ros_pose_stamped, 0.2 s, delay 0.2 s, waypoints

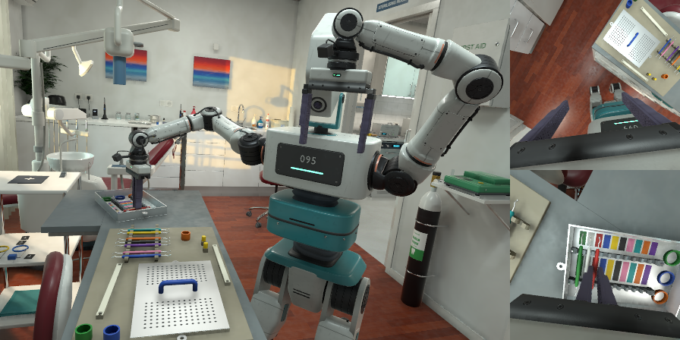R 170 -668 35, 0 -1 -100, -35 -94 1, 10. L 287 103 400, 0 0 -100, 0 -100 0, 128. Base. Camera 1075 347 497, -85 -48 -21, -50 86 9
right_pose: {position: {x: 0.1702, y: -0.6685, z: 0.0353}, orientation: {x: 0.984, y: -0.176, z: 0.002, w: 0.003}}
right_gripper: {position: 0.0104}
left_pose: {position: {x: 0.2870, y: 0.1030, z: 0.3998}, orientation: {x: 1.000, y: 0.000, z: 0.000, w: 0.000}}
left_gripper: {position: 0.1280}
base: {forward: 0.0000, left: 0.0000, turn_left: 0.000}

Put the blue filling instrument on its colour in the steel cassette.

right_pose: {position: {x: 0.2059, y: -0.6241, z: 0.0795}, orientation: {x: 0.983, y: -0.182, z: -0.001, w: 0.003}}
left_pose: {position: {x: 0.2864, y: 0.1043, z: 0.3998}, orientation: {x: 1.000, y: 0.000, z: 0.000, w: 0.000}}
base: {forward: 0.0000, left: 0.0000, turn_left: 0.001}
